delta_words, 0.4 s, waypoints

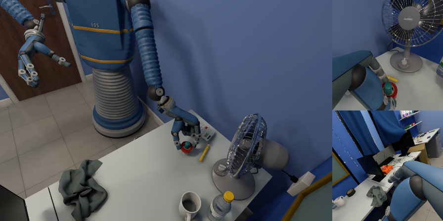R -549 502 770, 74 56 -37, -43 -4 -90, 154, tips 26 -17 196, 37 167 199, 7 168 200, -22 168 194. L 155 739 521, 9 88 -46, -98 0 -19, 33, tips 27 -35 198, 27 -116 200, 11 -71 102, -19 -69 90. Camera 817, 4 69 72, 100 -6 0

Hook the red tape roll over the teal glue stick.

R right 1 tipaway 0 L right 1 down 48 away 1 tipaway 0 close 16t501490498i501510498m500501500r500500500
